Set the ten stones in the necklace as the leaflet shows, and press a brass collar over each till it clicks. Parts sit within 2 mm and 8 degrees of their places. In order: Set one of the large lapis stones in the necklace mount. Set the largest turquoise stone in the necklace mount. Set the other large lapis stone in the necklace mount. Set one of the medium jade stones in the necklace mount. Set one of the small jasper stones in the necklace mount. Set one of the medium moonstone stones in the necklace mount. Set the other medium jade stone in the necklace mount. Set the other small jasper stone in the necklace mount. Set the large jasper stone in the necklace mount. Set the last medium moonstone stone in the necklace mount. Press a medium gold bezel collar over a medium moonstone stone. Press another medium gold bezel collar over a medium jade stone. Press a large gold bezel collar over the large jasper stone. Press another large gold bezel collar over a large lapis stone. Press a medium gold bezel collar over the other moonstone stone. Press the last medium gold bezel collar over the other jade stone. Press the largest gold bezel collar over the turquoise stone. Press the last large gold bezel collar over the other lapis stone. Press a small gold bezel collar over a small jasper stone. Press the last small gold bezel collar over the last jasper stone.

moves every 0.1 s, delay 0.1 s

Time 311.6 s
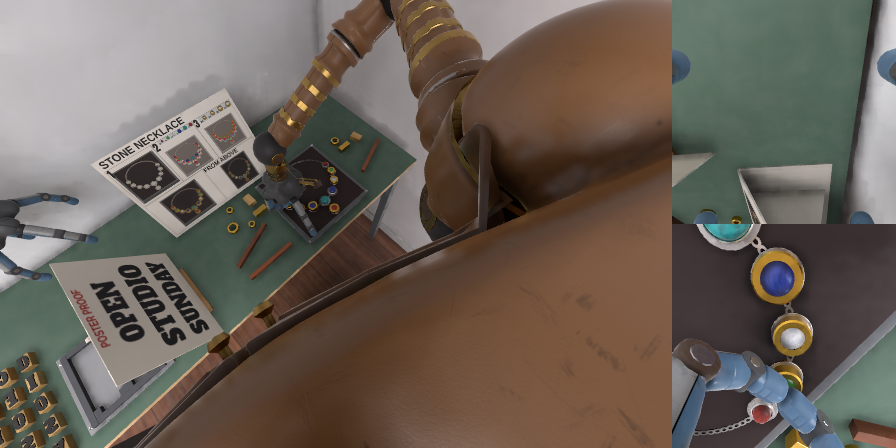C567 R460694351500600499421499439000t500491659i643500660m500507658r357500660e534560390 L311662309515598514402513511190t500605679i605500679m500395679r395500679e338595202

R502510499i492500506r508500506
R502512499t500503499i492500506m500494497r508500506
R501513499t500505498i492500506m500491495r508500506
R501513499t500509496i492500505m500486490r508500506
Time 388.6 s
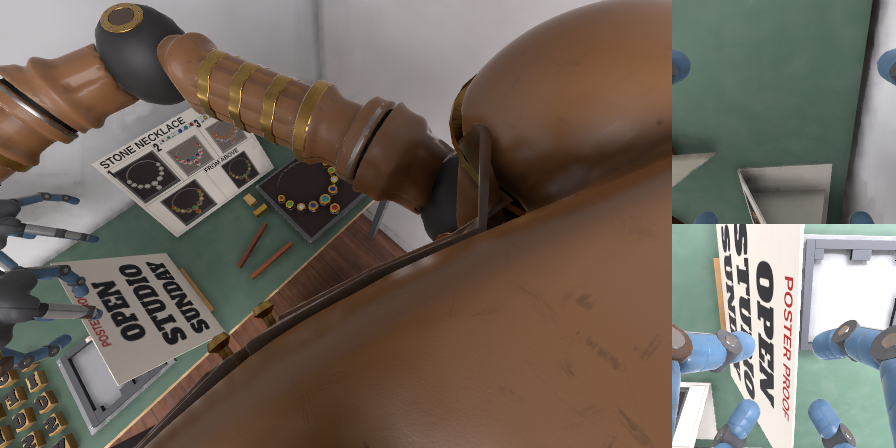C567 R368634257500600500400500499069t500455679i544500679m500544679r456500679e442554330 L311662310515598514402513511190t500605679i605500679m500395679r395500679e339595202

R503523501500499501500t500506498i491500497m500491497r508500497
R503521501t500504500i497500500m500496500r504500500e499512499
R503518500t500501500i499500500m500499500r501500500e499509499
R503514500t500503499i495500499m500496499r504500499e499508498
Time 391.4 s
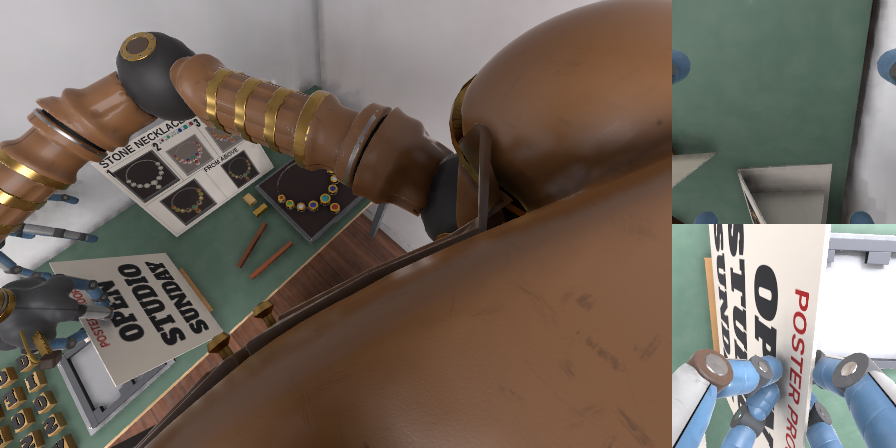C567 R369648258500600500400500497008t500485678i514502678m501513679r484497677e443562331 L311661310515598514402513511190t500605679i605500679m500395679r395500679e339595202

hold
Ri491496495m498490494r503506498
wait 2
R503496502t500508495i488496493m498486492r507507496
R505494504499501501500t500509495i487495492m498485491r508507496
R507493506
R509493507r508507496
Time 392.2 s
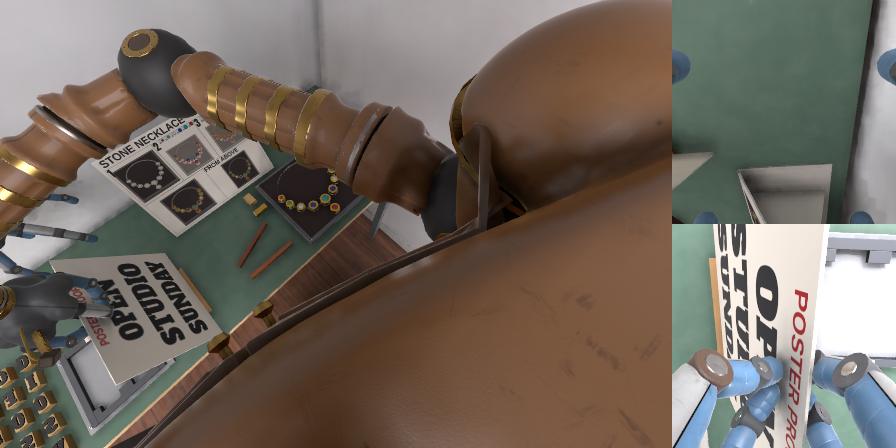C567 R370647259500600500400500498007t500486678i514501678m501512679r484498677e443561332 L311661310515598514402513511190t500605679i605500679m500395679r395500679e339595202

R510493508
R510493508t501509495i486495492m499484490r509508495
R507495505t501510494i485495491m499482489r511508494
Rt501511494i483495490m499481488r513508493
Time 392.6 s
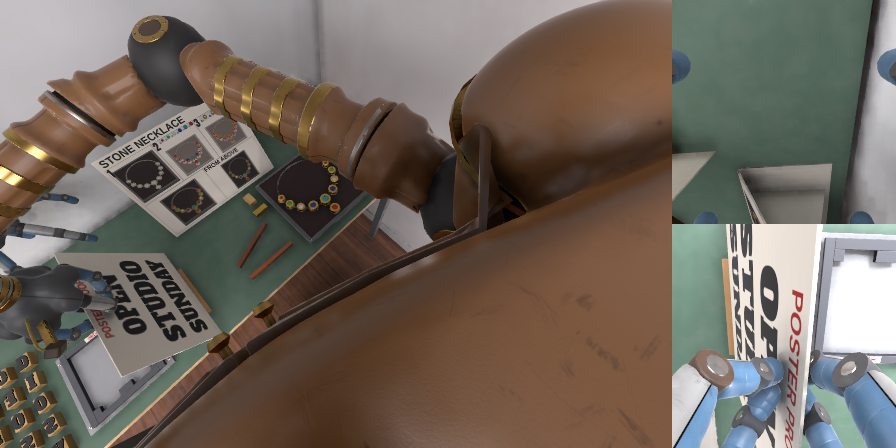C567 R373644262500600500400500498006t500487677i513501677m501512678r485498677e446560337 L311661310515598514402513511190t500605679i605500679m500395679r395500679e339595202

Ri482495490m499480488r514508492
Rt501511494
Rt501511494i482495489
hold
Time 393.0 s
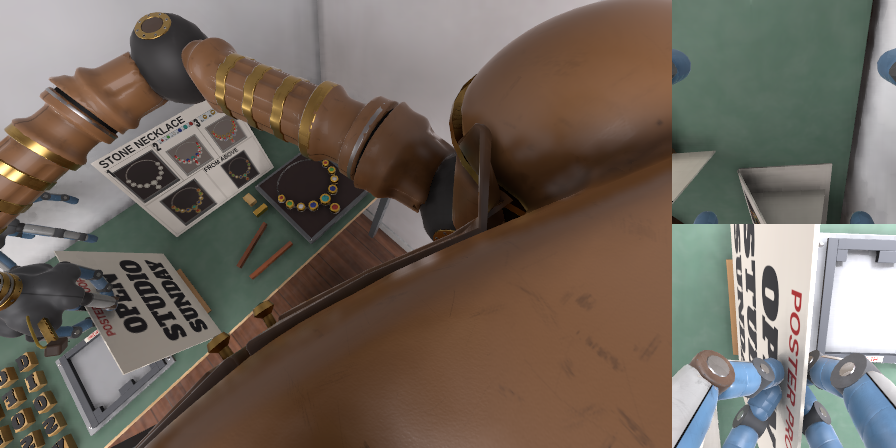C567 R374644263500600500400500499004t500487677i513501678m501511678r485499677e446560337 L311661310515598514402513511190t500605679i605500679m500395679r395500679e339595202

hold
Rt501511493m499480487
hold
Rt501510493r513509492
Rt501510494
Rt501510494i482494489
R504499501t501518488i471495479m499468477r525509483
R507497504t502528478i458495463m499456460r538508468e503498505
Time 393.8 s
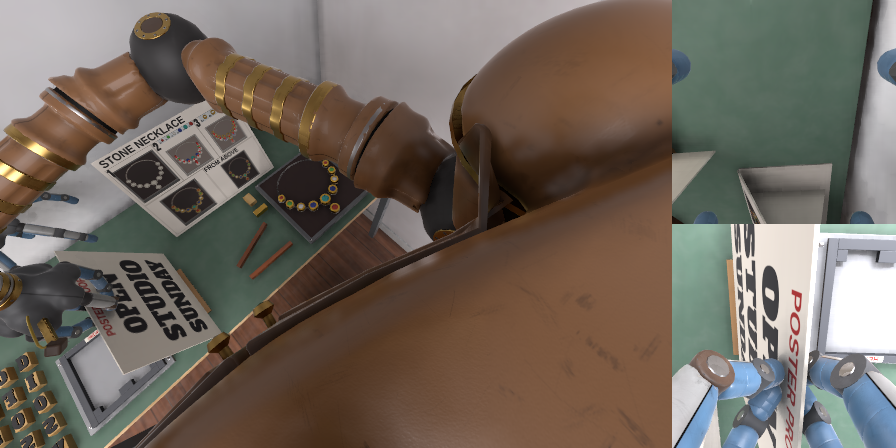C567 R374644263500600500400500499004t500488677i513501678m501511678r485499677e446560337 L311661310515598514402513511190t500605679i605500679m500395679r395500679e339595202

R509496507t502528478i457495462m498455459r539508467e505496508
R511495510t502527479i457496461r537508468
R513493512t502526480r536508469
R514493513t502526480r536509469
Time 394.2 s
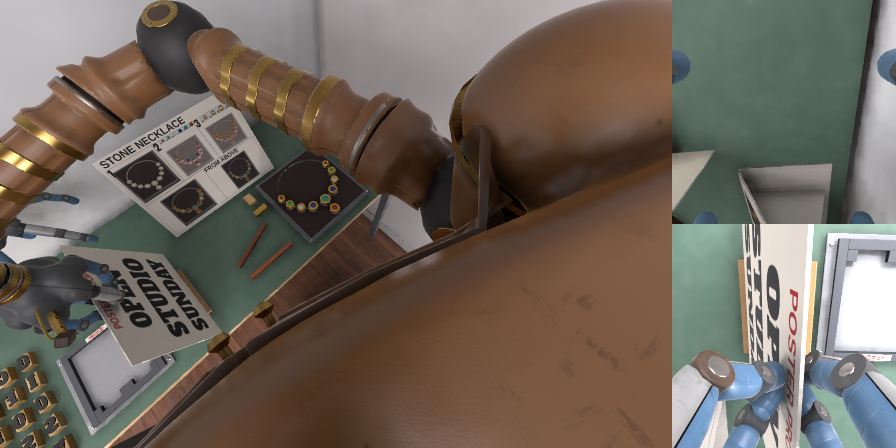C567 R377642266500600500400500499001t500490675i512500677m502510678r488499675e448558341 L311662310515598514402513511190t500605679i605500679m500395679r395500679e339595202

R514493513t502526480i458496462m498457460
R514494513t502526481i458496464
R514494513t502526480i458496463m498457461r535509470e510496513
R514495513t502526480e509495511
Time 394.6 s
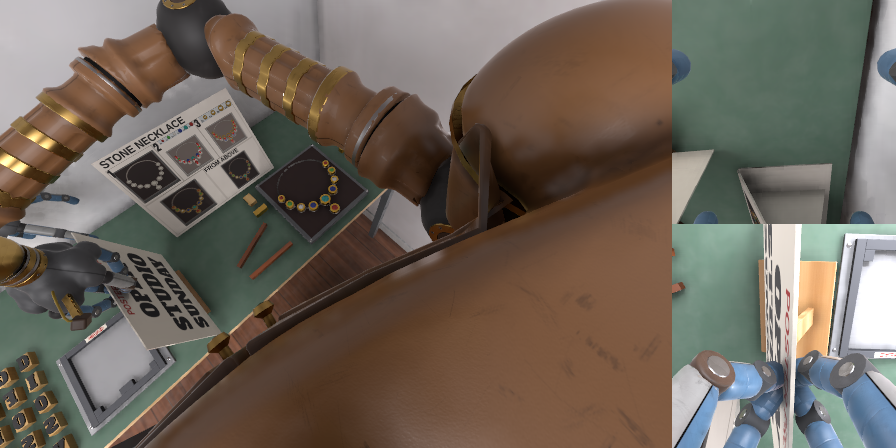C567 R383640271499600500400499498000t500490675i512500677m502510677r489499675e454557348 L311662310515598514402514511190t500605679i605500679m500395679r395500679e339595202

R512495511t502526480r534509471
R511496509t502526480
R508495507t503526481
R506495504t503526481
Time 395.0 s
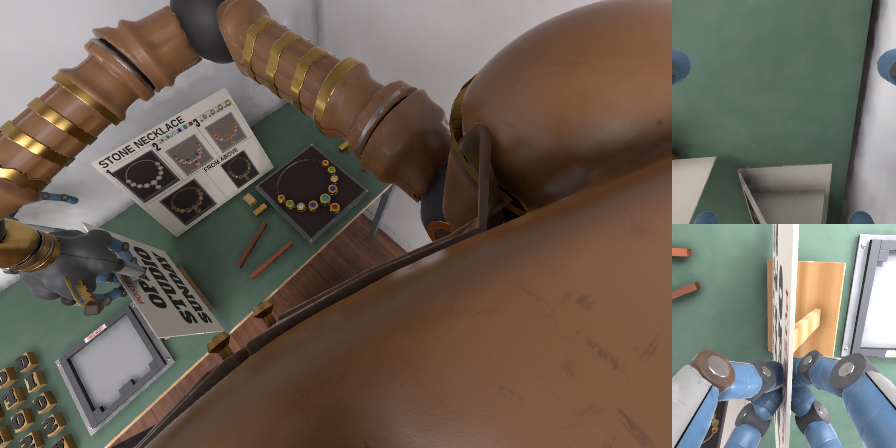C567 R387638276499600499400499498000t500490675i511500677m501509677r489499675e458555353 L311661310515598514402513511190t500605679i605500679m500395679r395500679e339595202

R503492502t503526481
R502488500t503526480
R502484500t503526480m498457460
R502480500t503526480
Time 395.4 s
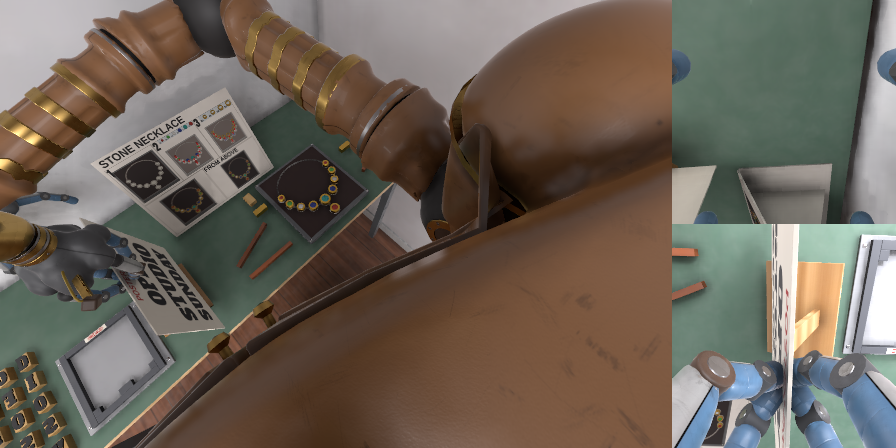C567 R389635278499600499400499498000t500490676i511500677m501509677r489499675e459553354 L311661310515598514402513511190t500605679i605500679m500395679r395500679e339595202

R502477500t503526480r533510471e500489499
R502477500t503526480e499486497
R501479499t503525481r533510472
R501482499t503525481
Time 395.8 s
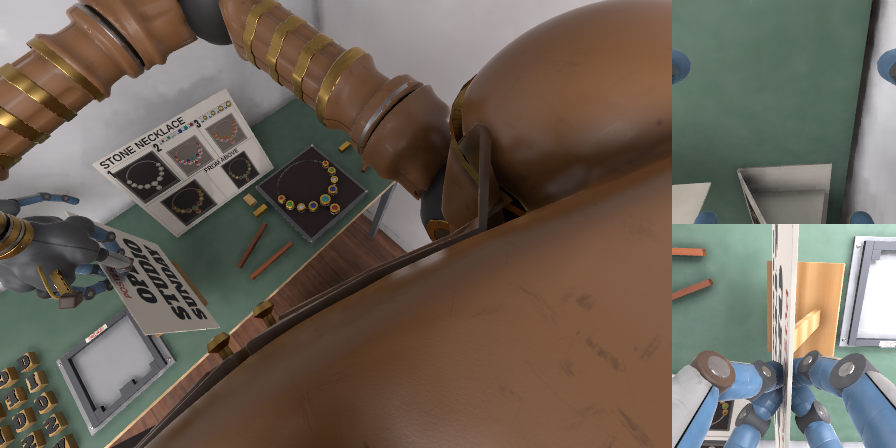C567 R389627278499600499400499498000t500490676i511500677m501509677r489499675e460549354 L311662310515598514401513511190t500605679i605500679m500395679r395500679e339595202

R501486500t503525481i458496462
R502492500t503525481
R502496500t504525481
Rt504525481
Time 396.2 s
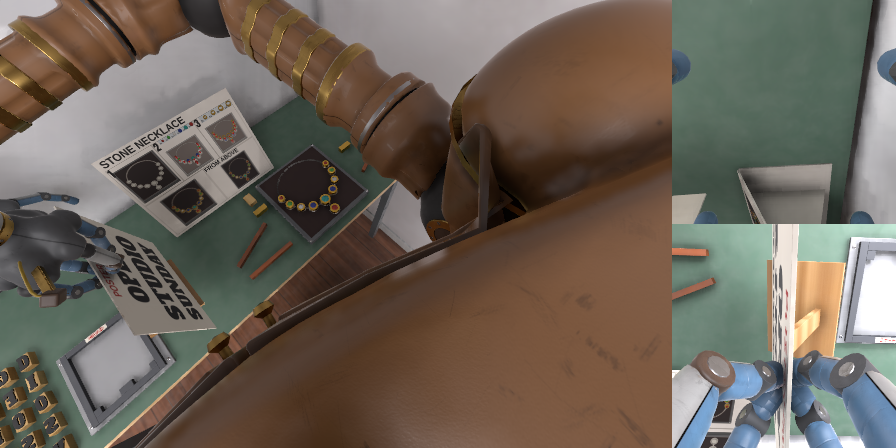C567 R388621278500600499400500498000t500489676i511500677m501509677r489499675e460546354 L311662310515598514402513511190t500605679i605500679m500395679r395500679e339595202

R502498500t504525481
Rt504525481
Rt504525481
R503498501t504525481r532511473
R506498504501501500500t504525481
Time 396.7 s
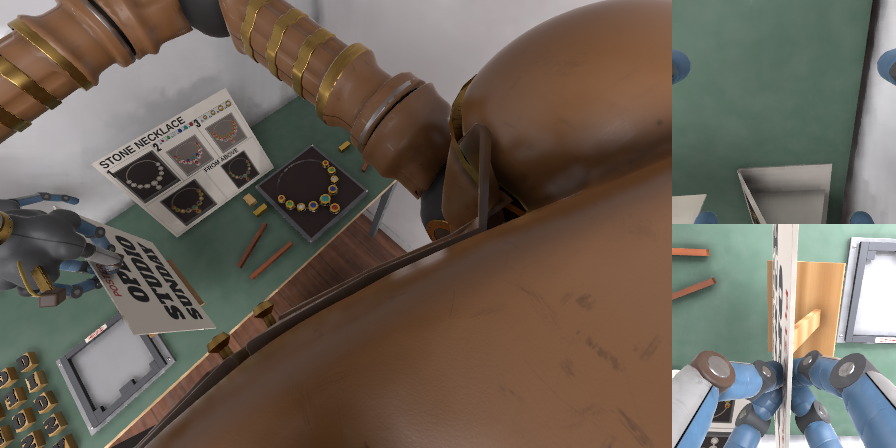C567 R388621278500600499400500498000t500489676i511500677m501509677r489499675e460546354 L311662310515598514402513511190t500605679i605500679m500395679r395500679e339595202

R510498509501502500500t504525481
R515498514500504500500t504525481
R520497519500506500500t504525481e518498518
R525497525500508500500t504525481e523496521
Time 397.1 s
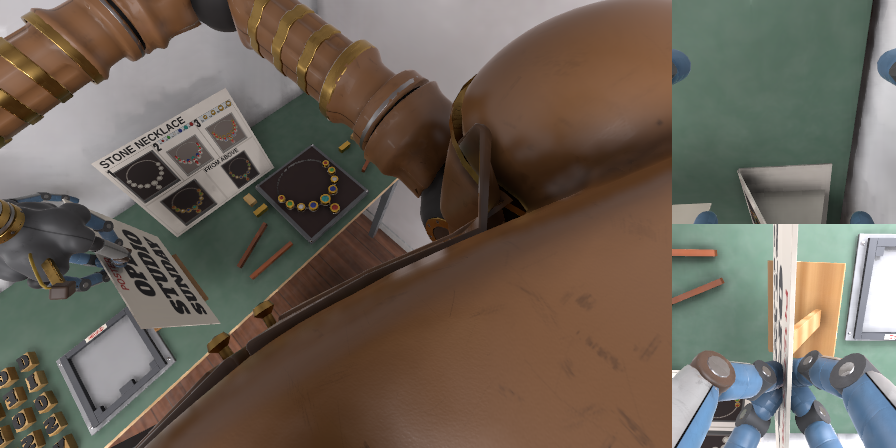C567 R391621281500600500400500501000t500489676i511500677m501509677r489499675e464545358 L311662310515598514402514511190t500605679i605500679m500395679r395500679e339595202

R529497529500510500500t504525481e528495523
R531497531500512500500t504525482e532497525
R532497532500514499500t505525482e535496525
R532497532500515499500t505524482e535498523
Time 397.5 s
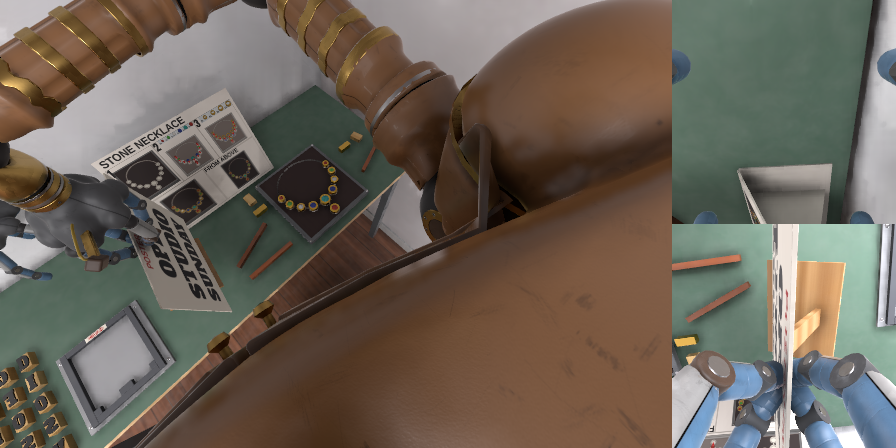C567 R404621294499600500401499517000t500490676i511500677m501509677r489499675e477543368 L311662310515598514402513511190t500605679i605500679m500395679r395500679e339595202

R531498532500515499500t505524482m498456459r531511474e536497521
R530498531500515500500t505524482e537496519
R530498530500515500500t505524482e537498517
R529498529500515499500t505524482r531512474e535500515
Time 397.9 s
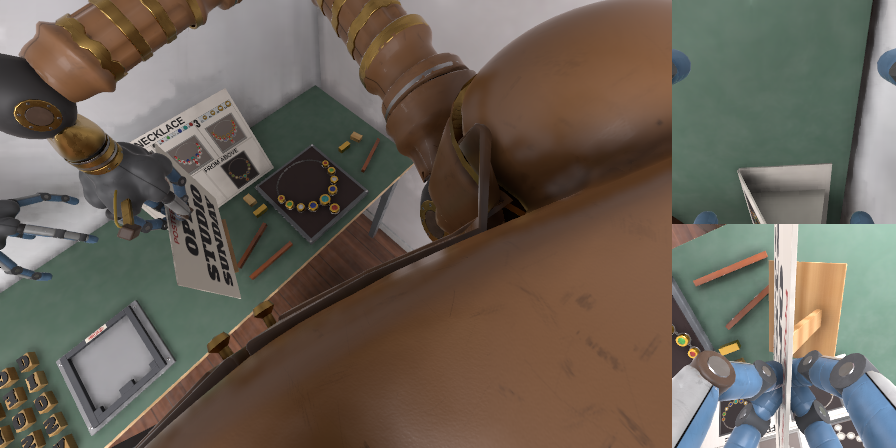C567 R417620308499600500408499540000t500489676i511500677m501509677r489499675e495541378 L311662309515598514402514511190t500605679i605500679m500395679r395500679e339595202

R528498528500515499500t505524482e535498513
R527498528500515499500t505524482e536497512
R527498528500515500500t505524482e537498510
R527498528500515500500t505524482e538498509
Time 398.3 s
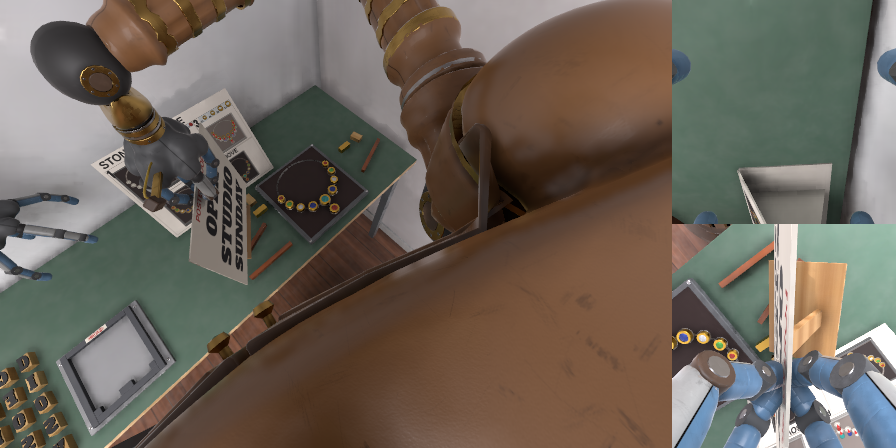C567 R429620321500600500420500560000t500489676i511500677m501509677r489499675e512540384 L311662309515598514402514511190t500605679i605500679m500395679r395500679e339595202

R527498528500515500500t505524482i457496461r531512475e538498507
R527498528500515500500t505524482r530512475e537498505
R527498529500515499500t505524482e537499504
R527498530501515499500t505524482e537500503
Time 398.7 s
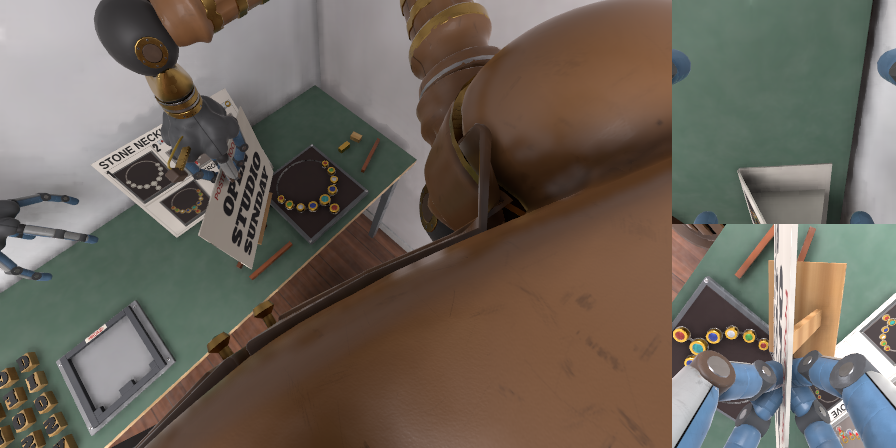C567 R439620332499600500434500575000t500489676i511500677m501509677r489499675e530538388 L311662309515598514402513511190t500605679i605500679m500395679r395500679e339595201

R527499530501515500500t506524482e538500501
R527499531500515500500t506524482e538498499
R527498533500515500500t506524482e536499497
R527498534500515500500t506524482e537500496
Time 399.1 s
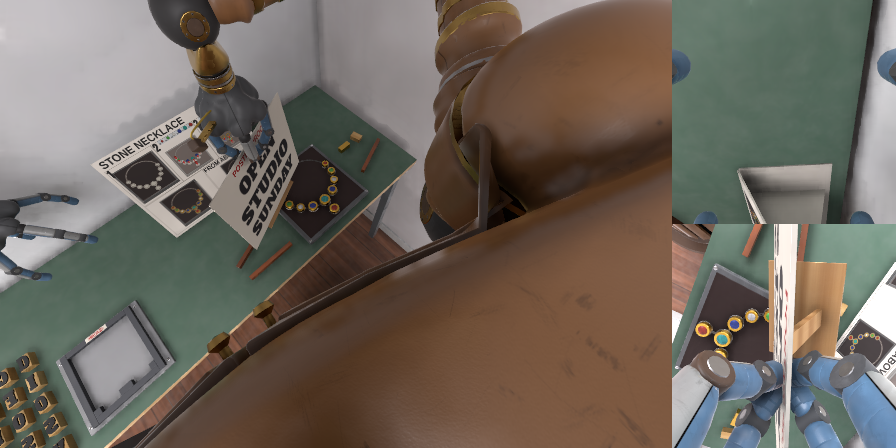C567 R452620348500600500457500590000t500489676i511500677m501509677r489499675e548538388 L311662309515598514402514511190t500605679i605500679m500395679r395500679e338595201

R527499535500514500500t506524482e536501495
R527499537501513500500t506524483r530513476e533501494
R526499538501513499500t506524482e530501494
R524498538501512499500t506523482m497456458r529513476e527501494
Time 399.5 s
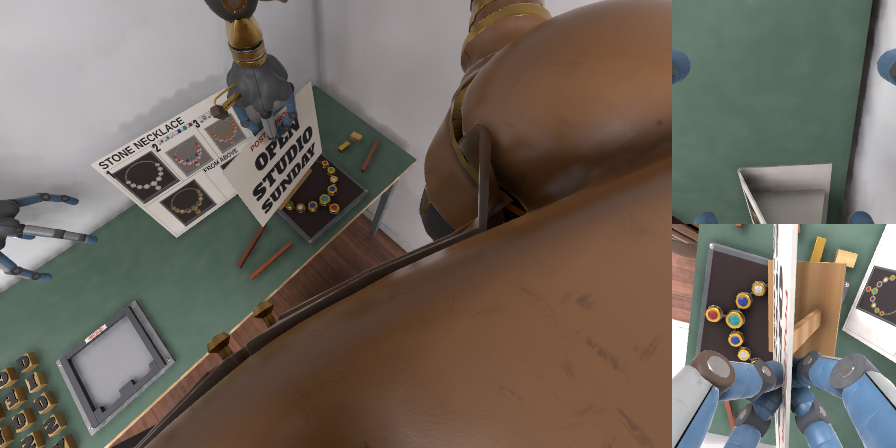C567 R462619361500600499475500597000t500489676i511500677m501509677r489499675e566537385 L311662309515598514402513511190t500605679i605500679m500395679r395500679e338595201

R522498538501509500500t506523483e524502494
R521499540500508500500t506523483e521502494
R520499541500507500500t506523483
R517499541501505500500t506523483
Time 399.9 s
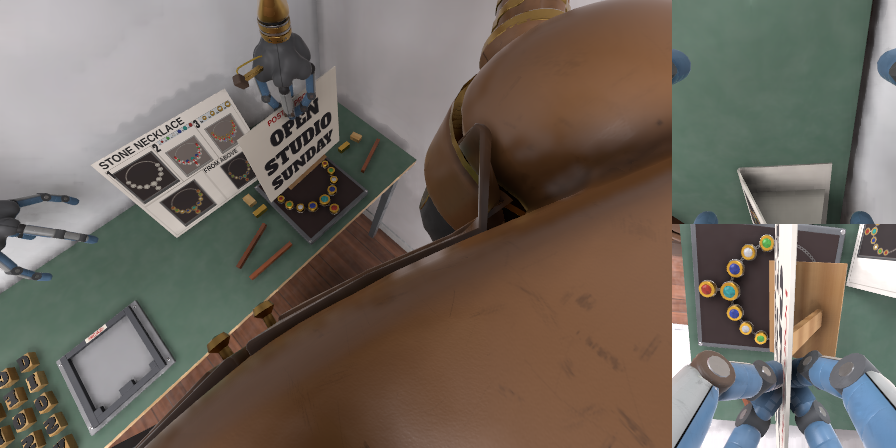C567 R474620382500600499493501600000t500489676i511500677m501509677r489499675e578538382 L311662309515598514401513511190t500605679i605500679m500395679r395500679e338595201

R514499541501503500500t506523483
R512499542501502500500t506523483e502503500
R509499543501502500500t507523483r529514477e496502502
R505499544t507523483e489504505
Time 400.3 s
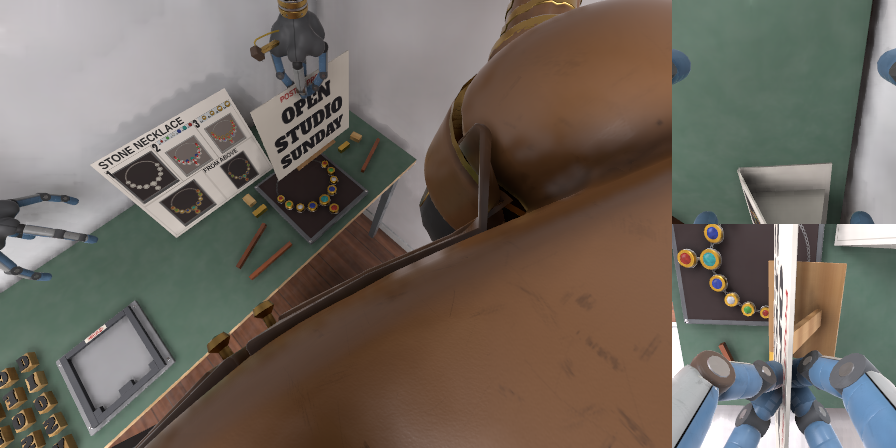C567 R480620398500600499499501600000t500489676i511500677m501509677r489499675e583541380 L311661309515598514401513511190t500605679i605500679m500395679r395500679e338595201

R500500544t507523483e484506507
R495500543t507523483r528514477e479508509
R490501541t507523483e474508510
R485504540t507523483e468508511
